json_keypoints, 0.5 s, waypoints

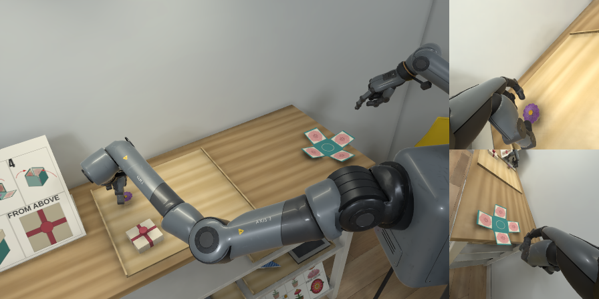R 645 -92 128, 17 -4 -98, 27 96 1, 0, tips 35 77 94, 30 110 120, 6 40 65, -13 38 59. L 420 761 48, -1 -1 -100, -98 -18 1, 28, tips 17 -16 108, 27 -77 109, 6 -44 75, -13 -40 67. Camera -397 480 833, 78 -3 -63, -8 -100 -5
{"right": {"points": [624.8, -87.7, 246.2, 642.7, -101.9, 128.0, 648.0, -82.6, 128.2], "thumb": [34.9, 77.3, 94.2], "index": [29.5, 109.9, 120.3], "middle": [5.6, 40.3, 65.0], "ring": [-13.0, 37.5, 59.3]}, "left": {"points": [420.1, 762.5, 167.9, 395.8, 756.7, 48.1, 443.2, 765.6, 47.7], "thumb": [17.2, -15.6, 108.0], "index": [26.7, -77.0, 109.0], "middle": [5.6, -43.6, 74.7], "ring": [-13.1, -40.4, 66.6]}}

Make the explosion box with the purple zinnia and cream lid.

{"right": {"points": [624.9, -87.8, 246.2, 642.7, -102.0, 127.9, 648.0, -82.7, 128.1], "thumb": [35.6, 77.6, 94.5], "index": [29.7, 110.4, 120.6], "middle": [5.6, 40.6, 64.1], "ring": [-12.5, 37.3, 60.0]}, "left": {"points": [421.2, 760.3, 148.1, 397.4, 755.5, 28.2, 444.6, 764.4, 28.0], "thumb": [17.3, -15.3, 108.1], "index": [26.4, -77.1, 109.3], "middle": [5.6, -43.6, 74.8], "ring": [-13.0, -40.4, 65.9]}}
